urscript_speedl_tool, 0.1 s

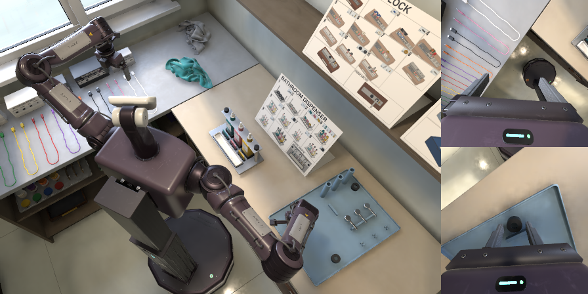R 217 1375 389, 0 100 0, -11 0 99, 48. L -523 1010 1008, 0 100 0, 90 0 -44, 110. Base. Camera 2190, -5 86 52, 100 6 0

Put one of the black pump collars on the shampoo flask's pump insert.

speedl(in_tool([-0.004, 0.009, 0.041, 0.00, 0.00, 0.00]), a=5) # right
rq_move(145) # right
speedl(in_tool([0.000, 0.000, 0.000, 0.00, 0.00, 0.00]), a=5) # left
rq_move(0) # left
set_base([0.000, 0.000, 0.00])
